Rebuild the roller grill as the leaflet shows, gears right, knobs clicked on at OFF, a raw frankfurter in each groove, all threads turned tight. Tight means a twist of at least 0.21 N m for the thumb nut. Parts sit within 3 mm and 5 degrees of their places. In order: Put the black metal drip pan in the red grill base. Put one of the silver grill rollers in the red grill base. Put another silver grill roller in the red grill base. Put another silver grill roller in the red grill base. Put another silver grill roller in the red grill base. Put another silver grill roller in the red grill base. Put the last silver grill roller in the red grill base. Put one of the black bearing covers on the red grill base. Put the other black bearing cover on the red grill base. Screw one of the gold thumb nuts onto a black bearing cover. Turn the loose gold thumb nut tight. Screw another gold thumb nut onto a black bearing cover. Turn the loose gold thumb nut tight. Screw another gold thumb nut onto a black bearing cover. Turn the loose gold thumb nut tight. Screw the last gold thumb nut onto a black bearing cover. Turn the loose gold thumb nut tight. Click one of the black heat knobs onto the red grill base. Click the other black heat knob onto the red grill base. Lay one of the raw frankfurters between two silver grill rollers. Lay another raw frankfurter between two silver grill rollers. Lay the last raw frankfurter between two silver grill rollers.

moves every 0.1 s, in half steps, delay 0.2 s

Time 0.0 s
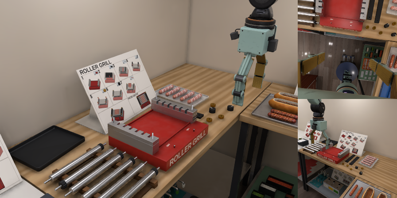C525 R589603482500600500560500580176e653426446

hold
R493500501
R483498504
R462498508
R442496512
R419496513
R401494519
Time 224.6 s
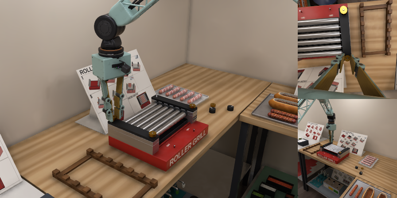C525 R470633503500600500424500435025e562482472

R500500500500528500500
R500500500500562500500
R500500500500582500500
R500500500500586500500
R500500500500584500500
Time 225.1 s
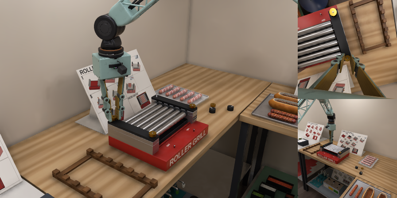C525 R470633503500600500409500459025e562482472

R500500500500586500500
R500500500500586500500
R500500500500586500500
R500500500500584500500
R500500500500586500500
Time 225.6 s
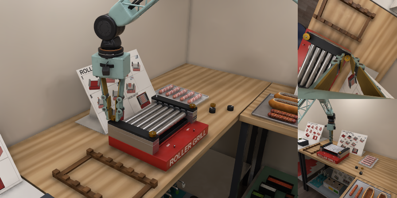C525 R470633503500600500406500535025e562482472

R500500500500586500500
R500500500500586500500
R500500500500584500500
R500500500500584500500
R500500500500586500500
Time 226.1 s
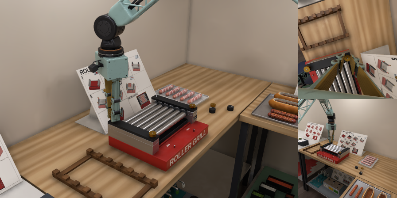C525 R469633503500600500459500591025e562483472

R500500500500586500500
R502500499500586500500
R502500499500586500500
R502500499500586500500
R502500499500586500500
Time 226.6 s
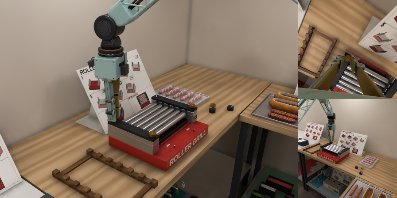C525 R469633503500600500534500594025e562483472

R502500499500584500500
R502500499500584500500
R502500499500586500500
R502500499500586500500
R502500499500586500500
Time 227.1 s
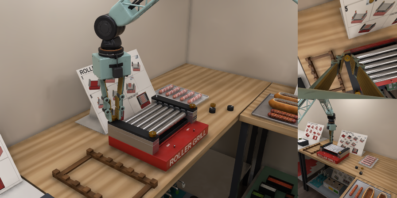C525 R470633503500600500590500543025e562482472

R502500499500584500500
R499500498500584500500
R499500498500586500500
R499500498500586500500
R500500500500586500500
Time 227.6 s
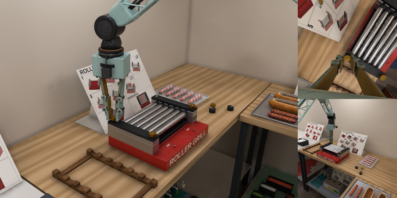C525 R470634503500600500597500474025e562482472

R500500500500586500500
R499500498500586500500
R499500498500584500500
R499500498500584500500
R500500500500586500510
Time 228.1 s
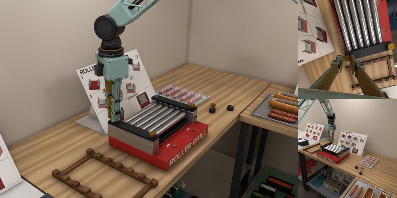C525 R470634503500600500543500410025e562483472

R500500500500564500509
R500500500500530500500
hold
hold
hold
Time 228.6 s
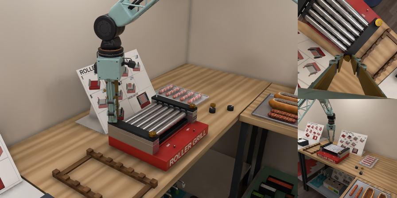C525 R470634503500600500492500400034e562483472

R500500500500466500500
R500500500500430500500
R500500500500414500500
R500500500500414500500
R500500500500414500500
R500500500500414500500
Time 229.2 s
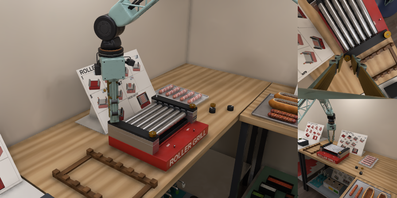C525 R470634503500600500524500403034e562483472

R500500500500414500500
R500500500500414500500
R500500500500414500500
R500500500500416500500
R500500500500416500500
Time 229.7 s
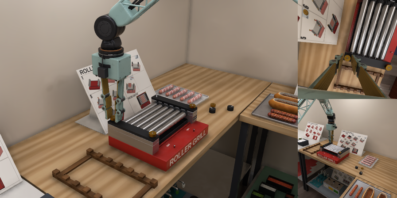C525 R470634503500600500589500455034e562482472

R500500500499414498500
R500500500499414498500
R500500500500414500500
R500500500500416500500
R500500500500416500500
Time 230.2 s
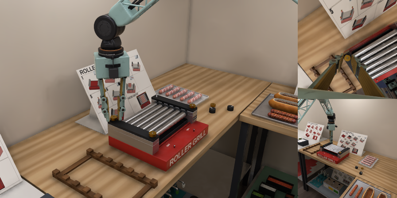C525 R470634503500600500595500531034e562483472

R500502500500414500500
R500500500500414500500
R500498500500414500500
R500500500500414500500
R500500500500416500500
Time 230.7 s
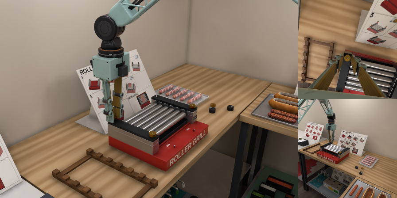C525 R470634503500600500546500589034e562483472

R500500500500416500500
R500500500500414500500
R500500500500414500500
R500500500500414500500
R500500500500416500500
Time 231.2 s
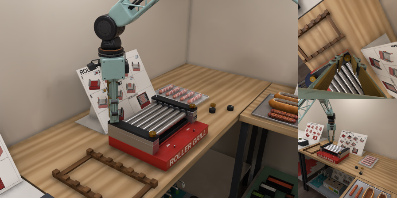C525 R470634503500600500470500595034e562483472

R500500500500416500500
R500500500500414500500
R500500500500414500500
R500500500500414500500
R500500500500414500500
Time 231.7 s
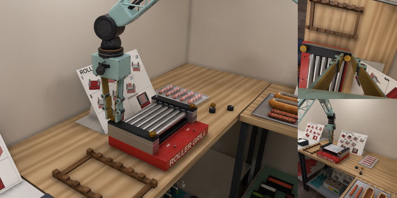C525 R470634503500600500412500547034e562483472

R500500500500416500500
R500500500500416500500
R500500500500414500500
R500500500500416500466
R500500500500442500500
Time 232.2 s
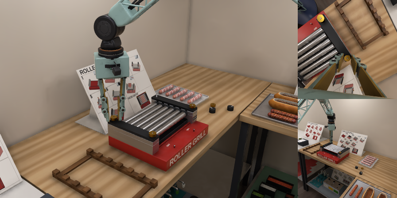C525 R470634503500600500402500478034e562483472

hold
hold
hold
R500500500500500500500
R500500500500502500500
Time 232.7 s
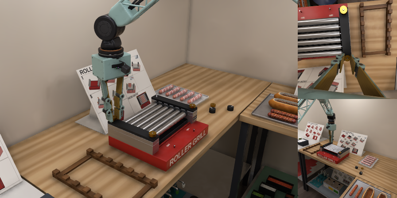C525 R470634503500600500424500435025e562483472

R500500500500528500500
R500500500500562500500
R500500500500582500500
R500500500500586500500
R500500500500586500500
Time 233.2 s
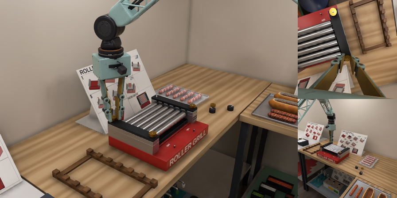C525 R470634503500600500409500459025e562483472

R500500500500586500500
R500500500500586500500
R500500500500584500500
R500500500500584500500
R500500500500586500500
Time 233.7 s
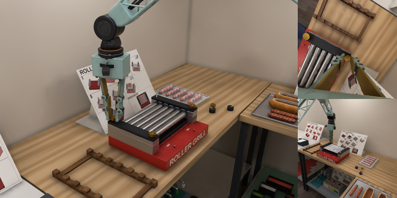C525 R470634503500600500406500535025e562483472

R500500500500586500500
R500500500500586500500
R500500500500586500500
R500500500500586500500
R500500500500586500500
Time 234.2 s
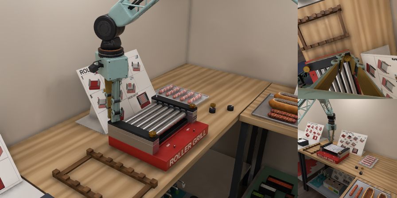C525 R469634503500600500458500591025e562483472

R500500500500584500500
R502500499500586500500
R502500499500586500500
R502500499500586500500
R500500500500584500500
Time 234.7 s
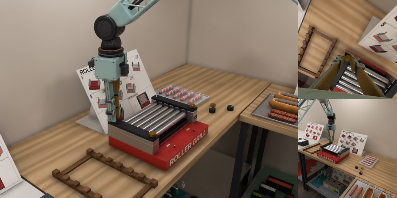C525 R469634503500600500535500594025e562483472

R500500500500584500500
R500500500500586500500
R502500499500586500500
R502500499500586500500
R502500499500586500500
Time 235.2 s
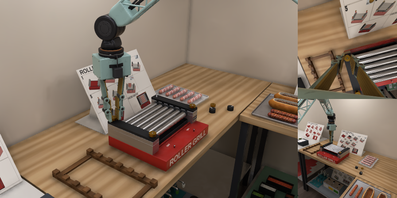C525 R470634503500600500587500550025e562483472

R500500500500586500500
R500500500500586500500
R499500498500584500500
R499500498500584500500
R500500500500586500500
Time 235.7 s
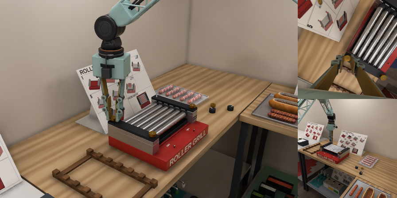C525 R470634503500600500594500466025e562482472

R500500500500586500500
R500500500500586500500
R499500498500586500500
R499500498500586500500
R500500500500584500510
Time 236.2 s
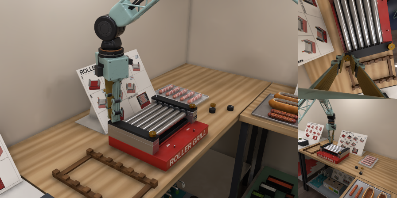C525 R470634503500600500550500413025e562483472

R500500500500564500509
R500500500500530500500
hold
hold
hold
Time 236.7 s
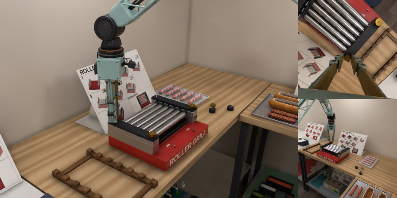C525 R470634503500600500492500400034e562483472

R500500500500466500500
R500500500500430500500
R500500500500414500500
R500500500500414500500
R500500500500414500500
R500500500500414500500
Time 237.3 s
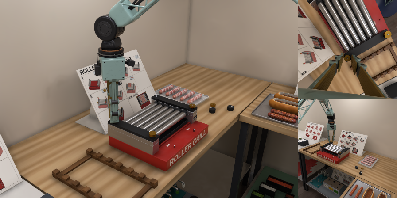C525 R470634503500600500532500405034e562483472

R500500500500414500500
R500500500500416500500
R500500500500416500500
R500498500500414500500
R500500500500414500500
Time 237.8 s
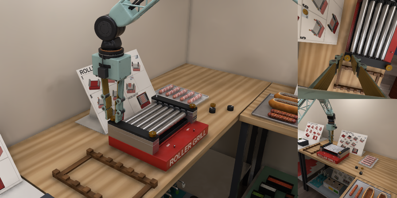C525 R470634503500600500589500455034e562482472

R500500500500416500500
R500500500500416500500
R500500500500414500500
R500500500500414500500
R500500500502414499500
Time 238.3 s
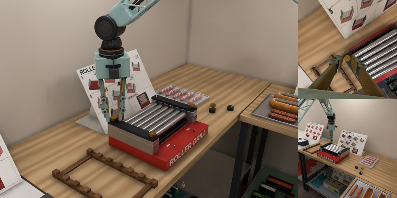C525 R470634503500600500597500523034e562482472

R500500500502414499500
R500500500500414500500
R500500500500416500500
R500500500500416500500
R500500500500414500500
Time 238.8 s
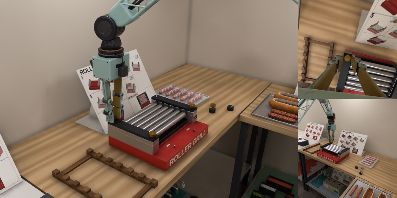C525 R470634503500600500545500589034e562483472

R500500500500414500500
R500500500500416500500
R500500500500416500500
R500500500500414500500
R500500500500414500500
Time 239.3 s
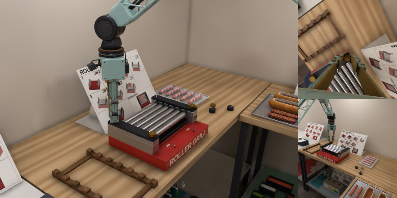C525 R470634503500600500470500595034e562482472

R500500500500416500500
R500500500500416500500
R500500500500414500500
R500500500500414500500
R500500500500414500500
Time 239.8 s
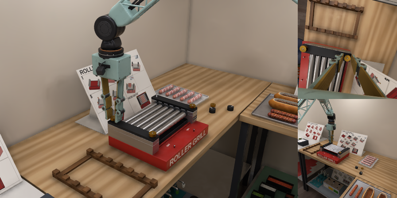C525 R470634503500600500412500547034e562483472

R500500500500414500500
R500500500500414500500
R500500500500414500500
R500500500500418500466
R500500500500444500500
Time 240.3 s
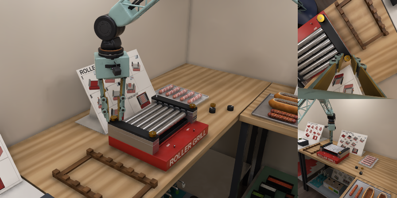C525 R470634503500600500404500470034e562483472

R500500500500476500500
hold
hold
hold
R500498500500504500500
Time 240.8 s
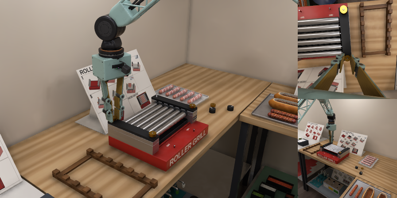C525 R470634503500600500425500434025e562482472

R500498500500528500500
R500498500500562500500
R500498500500582500500
R500498500500586500500
R500498500500584500500
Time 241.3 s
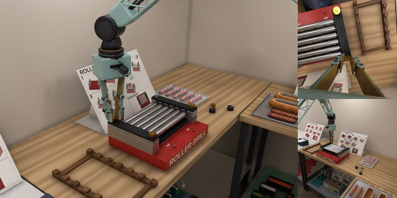C525 R470634503500600500412500452025e562482472

R500498500500586500500
R500498500500586500500
R500498500500586500500
R500500500500584500500
R500500500500586500500
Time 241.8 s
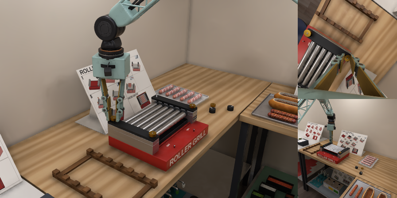C525 R470634503500600500404500528025e562483472

R500500500500586500500
R500500500500586500500
R500500500500586500500
R500500500500586500500
R500500500500584500500
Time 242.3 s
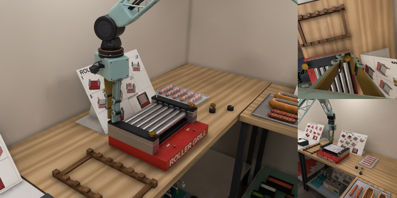C525 R469634503500600500445500583025e562483472

R500500500500584500500
R500500500500586500500
R500500500500586500500
R502500499500586500500
R502500499500586500500
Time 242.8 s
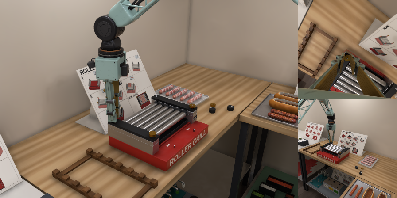C525 R469634503500600500519500598025e562483472

R502500499500586500500
R500500500500584500500
R500500500500584500500
R502500499500586500500
R502500499500586500500
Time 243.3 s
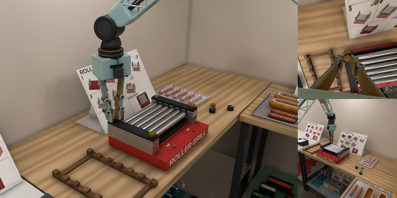C525 R469634503500600500587500550025e562483472

R502500499500586500500
R500498500500586500500
R500498500500586500500
R500498500500584500500
R499498498500586500500
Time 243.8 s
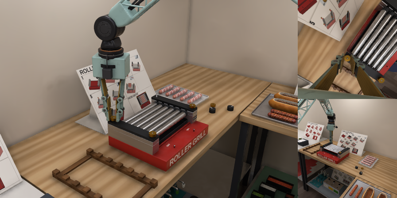C525 R470634503500600500597500474025e562483472

R499498498500586500500
R499498498500586500500
R500498500500584500500
R500498500500584500500
R500498500500586500510
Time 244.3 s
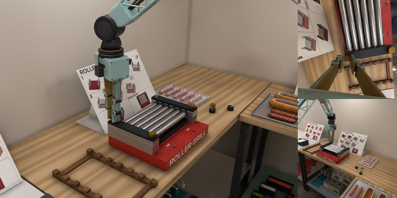C525 R470634503500600500550500413025e562483472

R499498498500564500509
R499498498500530500500
hold
hold
hold
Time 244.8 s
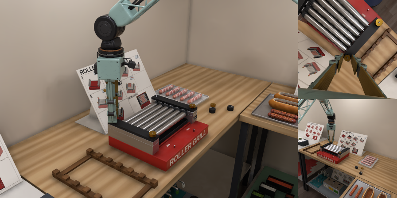C525 R469634503500600500492500400034e562483472

R501500502500466500500
R501500502500432500500
R500500500500414500500
R500502500500414500500
R500502500500414500500
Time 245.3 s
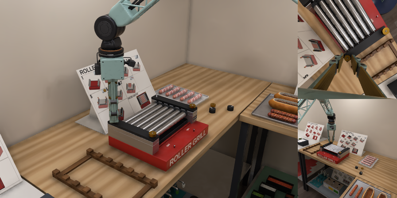C525 R470634503500600500516500401034e562483472

R500500500500414500500
R500500500500414500500
R500500500500414500500
R500500500500416500500
R500500500500416500500
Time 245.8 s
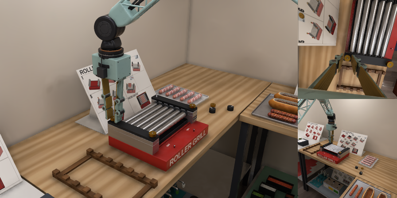C525 R470634503500600500581500442034e562483472

R500500500500416500500
R501500502500414500500
R501500502500414500500
R500500500500414500500
R499500498500414500500
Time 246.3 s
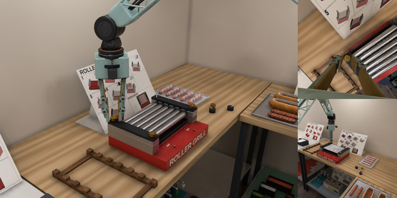C525 R470634503500600500599500515034e562483472

R500500500500416500500
R500500500500416500500
R500500500500416500500
R500500500500414500500
R500500500500414500500
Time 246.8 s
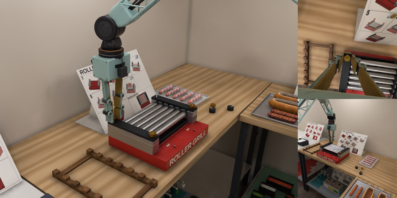C525 R470634503500600500553500585034e562483472

R500500500500414500500
R500500500500416500500
R500500500500416500500
R500500500500416500500
R500500500500416500466
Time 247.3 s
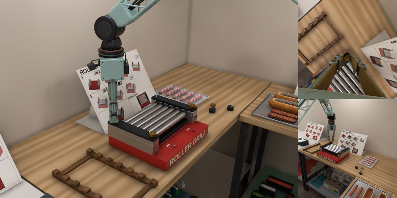C525 R470634503500600500478500598034e562483472

R500500500500442500500
hold
hold
hold
hold
